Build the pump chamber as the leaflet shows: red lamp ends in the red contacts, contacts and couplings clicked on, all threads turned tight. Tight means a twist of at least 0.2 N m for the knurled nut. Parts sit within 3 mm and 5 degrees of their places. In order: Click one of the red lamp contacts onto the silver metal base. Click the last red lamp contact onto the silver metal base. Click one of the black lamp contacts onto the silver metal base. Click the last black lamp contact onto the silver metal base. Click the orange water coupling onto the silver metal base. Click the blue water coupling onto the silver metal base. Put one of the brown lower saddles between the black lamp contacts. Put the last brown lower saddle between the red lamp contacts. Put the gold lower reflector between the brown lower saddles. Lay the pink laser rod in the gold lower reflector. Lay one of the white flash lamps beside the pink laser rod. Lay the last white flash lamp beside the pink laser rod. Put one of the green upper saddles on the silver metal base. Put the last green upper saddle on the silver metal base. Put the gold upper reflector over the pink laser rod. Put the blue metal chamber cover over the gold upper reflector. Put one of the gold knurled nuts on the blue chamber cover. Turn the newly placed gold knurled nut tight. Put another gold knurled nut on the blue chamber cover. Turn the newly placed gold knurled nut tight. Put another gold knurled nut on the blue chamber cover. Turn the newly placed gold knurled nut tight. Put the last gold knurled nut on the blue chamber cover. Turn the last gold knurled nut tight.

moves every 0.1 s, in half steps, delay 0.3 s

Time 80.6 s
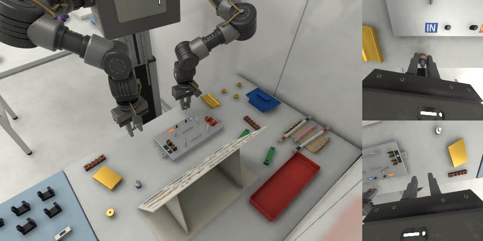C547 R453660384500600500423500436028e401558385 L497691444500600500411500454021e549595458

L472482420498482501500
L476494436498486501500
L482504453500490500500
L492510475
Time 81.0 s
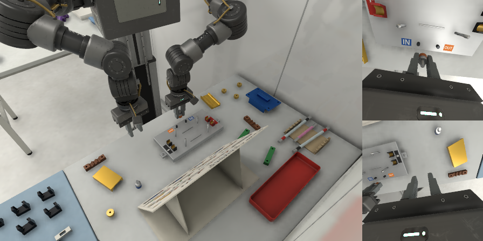C547 R453660384500600500423500436028e401558385 L490686426499600500418500442021e538591453

L498510492497498499500
hold
L501502502
hold
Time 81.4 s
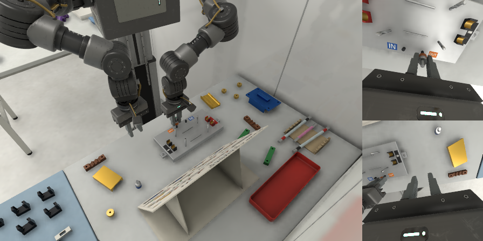C547 R453660384500600500423500436028e401558385 L488688420500600500421500439021e532592451

hold
L502506499
L504512498502498499500
L502520499
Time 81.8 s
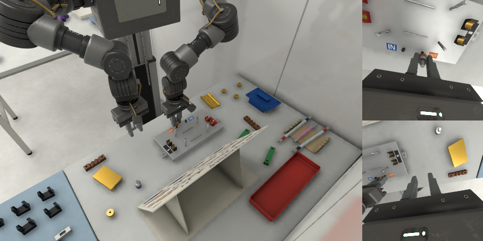C547 R453660384500600500423500436028e401558385 L488688420500600499421499439021e533592451

L500526500
L501528502
L500526500
L500522500
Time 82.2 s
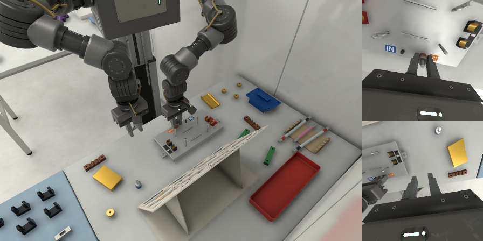C547 R453660384500600500423500436028e401558385 L488692420500600501422501438021e531595451

L500516500
L500502500
L500494500
hold
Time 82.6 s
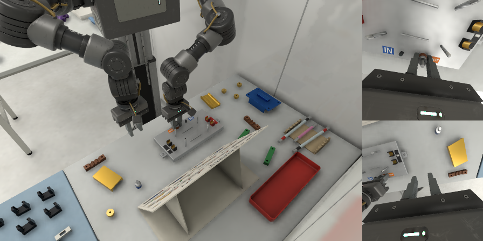C547 R453660384500600500423500436028e401558385 L488694420500600500422500438021e531596451

L500492500
hold
hold
L500500500
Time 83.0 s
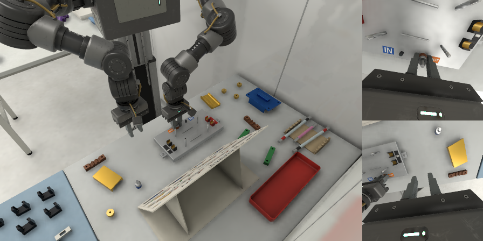C547 R453660384500600500423500436028e401558385 L488694420500600500422500438021e531596451

L500508500
L500510500
L500512500
L500506500
L500500500
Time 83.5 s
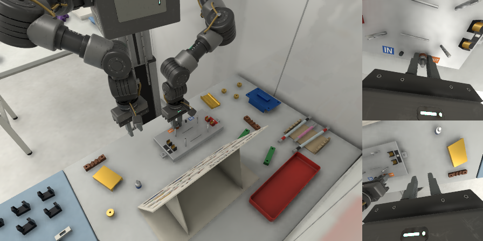C547 R453660384500600500423500436028e401558385 L488694420500600500422500438021e531596451

hold
hold
hold
L500500500500500500511
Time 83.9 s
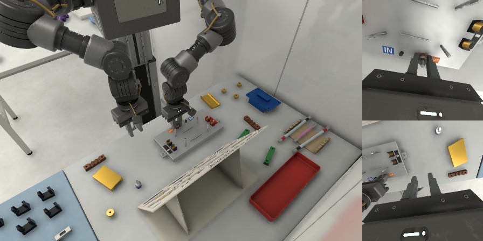C547 R453660384500600500423500436028e401558385 L488694420500600500422500438021e531596451

hold
hold
hold
hold
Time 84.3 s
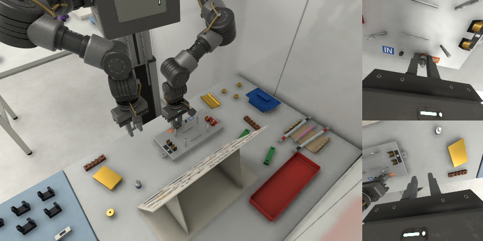C547 R453660384500600500423500436028e401558385 L488694419500600500422500438031e531596451

hold
R500506491500506500510 L500488500
R500516478500516500500 L500474500
R500532457500532500500 L500458500
R503544440500544500500 L500444500
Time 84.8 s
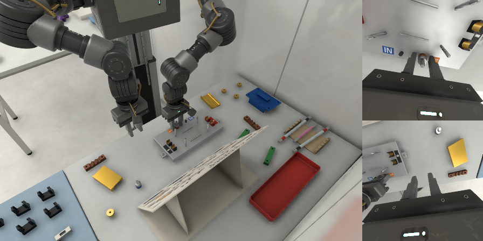C547 R453660383500600500422500437028e401558385 L488693420500600500422500438032e531596451

R503552428500552500500 L502430499
R505556423500558500500 L504420500e513428495
R503558419500560500500 L507408501501498502500e513406495
R503558424498556501500 L511402503501496502500e514394502
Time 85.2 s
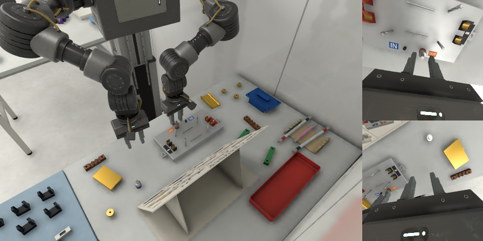C547 R453669372500600500407500463038e403567384 L488681419500600500422500438032e534588451

R503554440497546499500 L513394502500496500500e513396507
R501548454497534499500 L515390503502496499500e509392513
R501532472497520499500 L515392503502494499500e509400518
R502524490 L515394503e511416521
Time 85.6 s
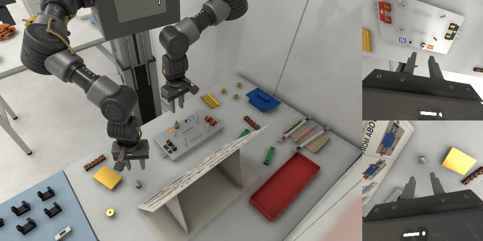C547 R454681356500600501400500502038e410580385 L490660420500600499423499436032e537567451

L514392502500496500500e508410528
R501502502500500500500 L514394502501494502500e501404533
L517394502503494501500
R500500500 L525400505502496499500e504422538
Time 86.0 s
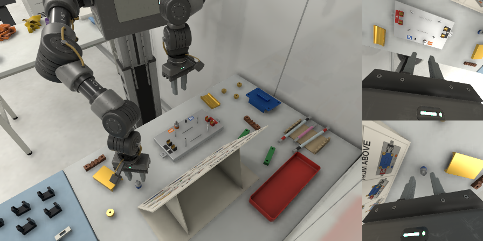C547 R454687352500600500401500511038e414585387 L494637420500600500425500434032e539546456

L547428507500496500500e518434543
L570456509500494500500e538456543
L590480509e555482541
L602494515500496500500
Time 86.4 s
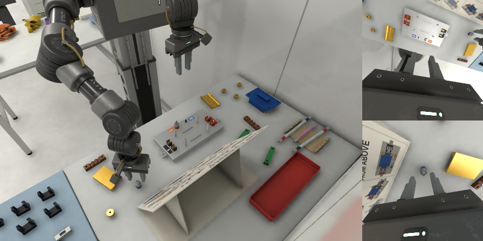C547 R454687352500600500401500512038e414585387 L500617421500600500428500431032e541529464

L606502522500494500500
L605500529
L600502536502496499500
L595508539502494499500
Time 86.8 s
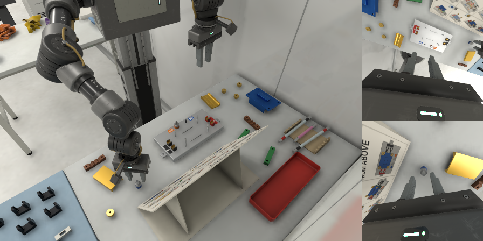C547 R454687352500600500401500511038e414585387 L520615424500600500431499428032e555527474

L577530532500494500500e550514539
L557556522500496500500
L534582514500496500500e536556499
L520600508500494500500e531574486
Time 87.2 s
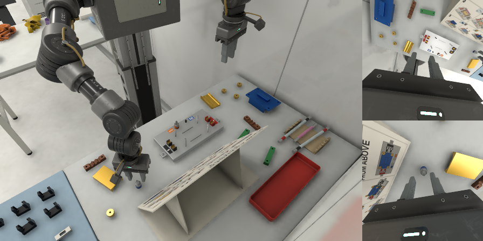C547 R454687353500600500401500511038e414585387 L540618432499600500433499426032e568529484

L513608507
L513610507499496498500
L513608507499494498500
L514606506
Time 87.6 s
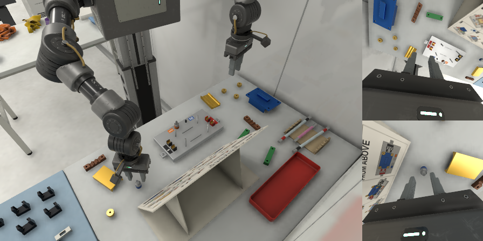C547 R454687352500600500401500512038e414585387 L546638434499600500436500423032e574543482

L514602506500496500500
L512594505498494501500e504564491
L509572504
L505546502
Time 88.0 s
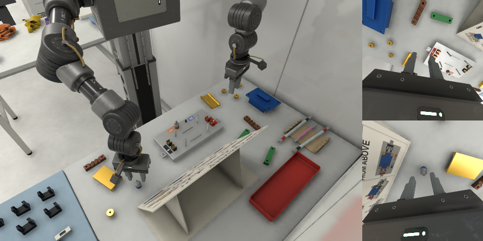C547 R454687352500600500401500511038e414585387 L549661435500600501438500421032e577560479

L501522502
hold
hold
hold
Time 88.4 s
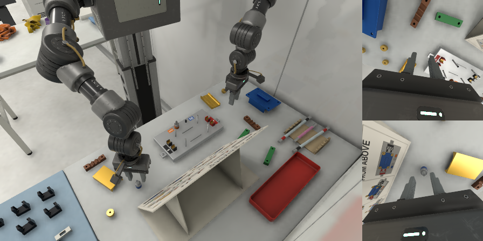C547 R454687352500600500401500511038e414585387 L550672436499600500440500420032e577567478

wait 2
R498506501
R496516500
R496530500
R496540500
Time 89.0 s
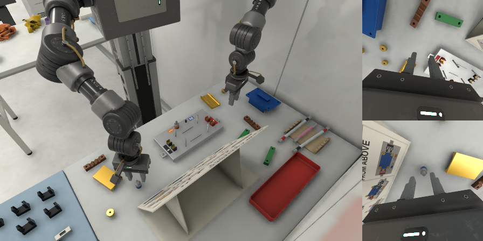C547 R454687352500600500401500511038e414585387 L550672436499600500440499420032e577567478

R498542501
R500538500
R500526500
R498516501498500501462
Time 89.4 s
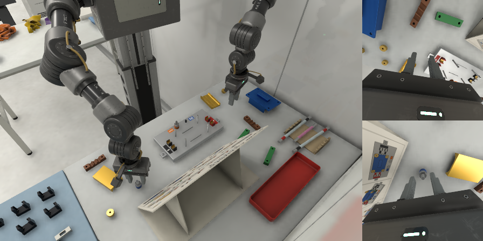C547 R453694352500600500401500511038e416591388 L550672436499600500440499420032e577567478

R500508500
hold
hold
hold
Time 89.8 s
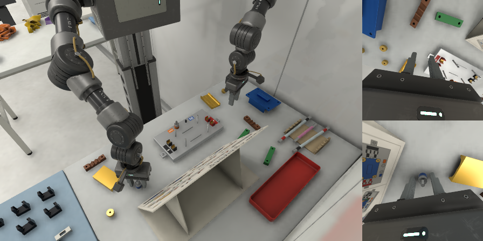C547 R453699352500600500401500511037e417594389 L550672436499600500440499420032e577567478

hold
hold
R498490501
R499478503
R505456509500496500500
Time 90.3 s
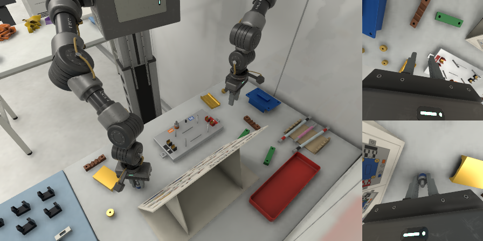C547 R453699352500600500401500511021e417594389 L550672436499600500440499420032e577567478

R510438520500490500500
R516424535502484499500
R523422549502480499500
R530434561501478502500
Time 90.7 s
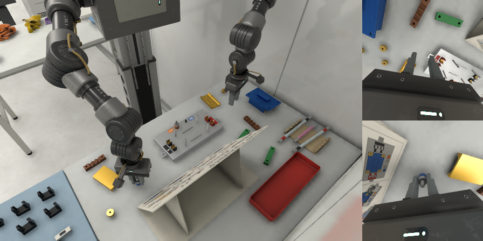C547 R454691354500600499400500508021e413587387 L550672436499600500440499420032e577567478

R537454571501478502500e511458499
R542476580501478502500e521474505
R544492590502476499500e528486506 Le501500502
R547500595502476499500
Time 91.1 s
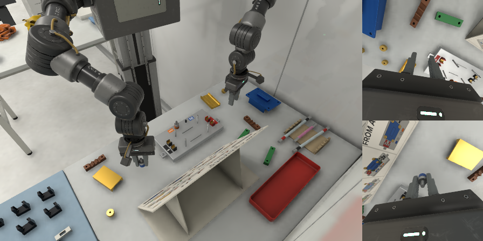C547 R460677367500600499400500493021e411576386 L550672436499600500440499420032e577567478

R549500594500476500500
R551500593500476500500
R554500591502476499500 L501500502
R557500588503476501500
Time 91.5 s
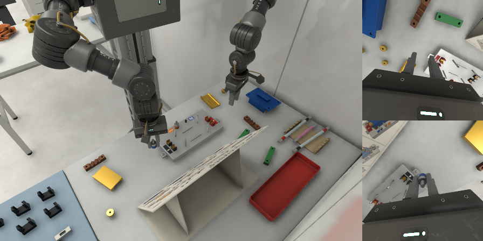C547 R470676386500600499403500475021e419574387 L550672436499600500440499420032e577567478

R559500587501478502500
R559502584500478500500
R559506584499476498500
R557516579500476500500e572512544
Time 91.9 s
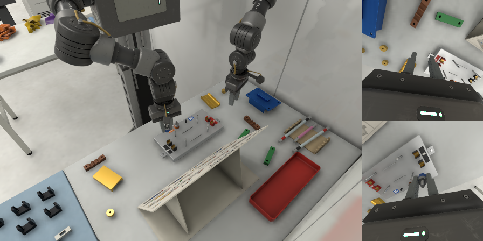C547 R482676405499600500409500459021e432575393 L550672436499600500440499420032e577567478

R551532573500478500500e570520547
R541544558500482500500
R530548541499486498500
R515540524502492499500
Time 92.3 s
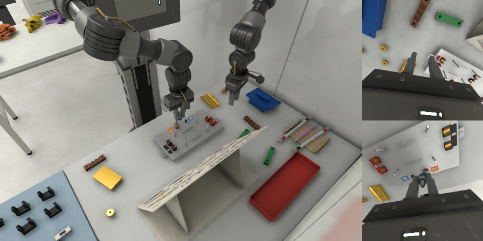C547 R494680422499600500417499444021e447578402 L550672436499600500440499420032e577568478

R505524509
R501510502499498498500
hold
R500500500500500500500
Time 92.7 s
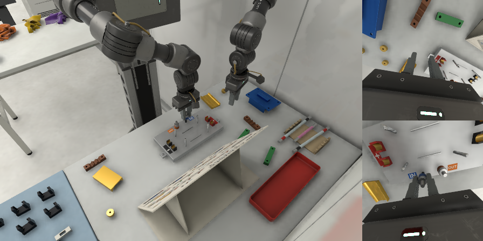C547 R499688428500600500421500438021e452585407 L550672436499600500440499420032e577567478

hold
hold
R497504499
R496512500
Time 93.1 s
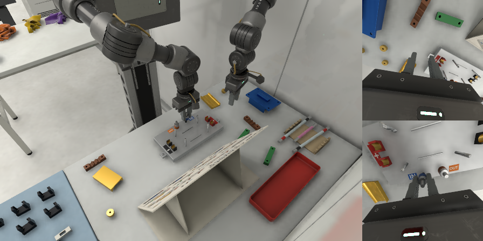C547 R499688428500600500422500438021e452585407 L550672436499600500440499420032e577567478

R496520500
R497526499
R498528501
R498528501
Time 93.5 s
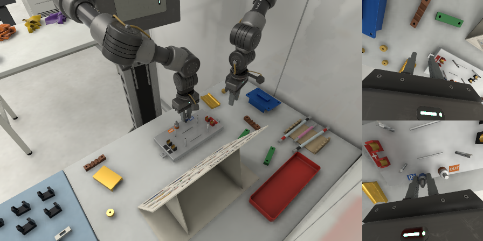C547 R498691428500600500422500438021e452587407 L550672436499600500440499420032e577567478

R498524501500502500500
R498514501
R498504501
R498496501500500500500
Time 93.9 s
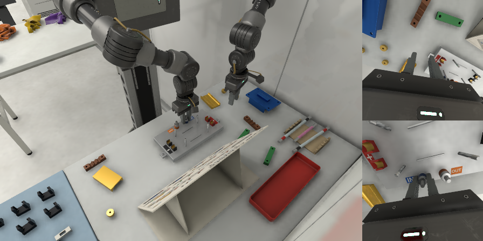C547 R498694428500600500421500438021e452589408 L550672436499600500440499420032e577567478

hold
R498494501
hold
hold
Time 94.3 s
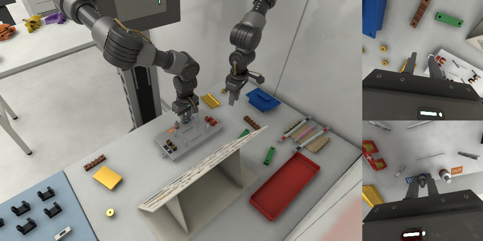C547 R498694428500600500421500438021e452589407 L550672436499600500440499420032e577567478

R498498501500500500511
hold
R500500500
R500500500
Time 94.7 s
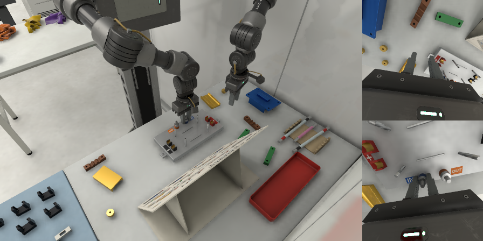C547 R498694428501600500421500438021e452589407 L550672436499600500440499420032e577567478

hold
hold
hold
hold
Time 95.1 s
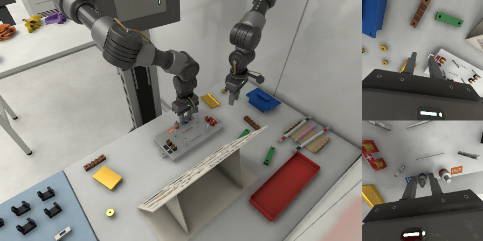C547 R498694428500600500421500438032e452589407 L550672436499600500440499420032e577567478

R500490500
R500476500
R496458497500502500500
R490446494500506500500
R470442482501514502500
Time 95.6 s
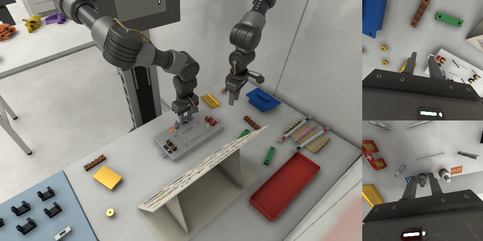C547 R498692428501600499421500438032e452587407 L550672436499600500440499420032e577567478

R449446468501524502500
R430460453500534500500e434466451
R419474443500540500506
R410486439501544502500
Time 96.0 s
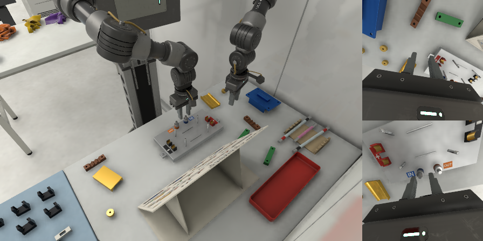C547 R494681425500600500417500445032e445579401 L550672436499600500440499420032e577567478

R407494438501544502500
R408500440500542500500
R408500440500542500500
R410500443500542500500e404492476
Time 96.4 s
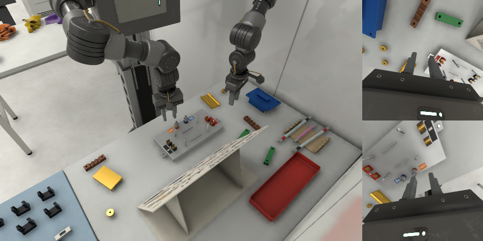C547 R476676413500600499404500472037e426576390 L550672436499600500440499420032e577568479

R409500446501542502500
R409500450500540500500
R402500454500542500500
R400498455500544500500
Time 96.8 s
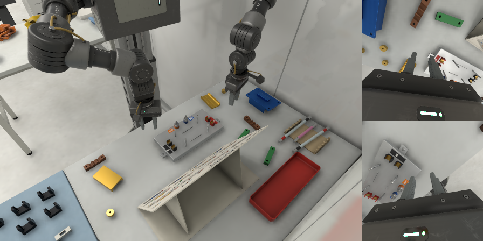C547 R457676400500600500400500503038e404575384 L550672436499600500440499420032e577567478

R398500456501544502500
R401504457501542502500
R401510457500542500500e405500516
R409528459500542500500e417508518
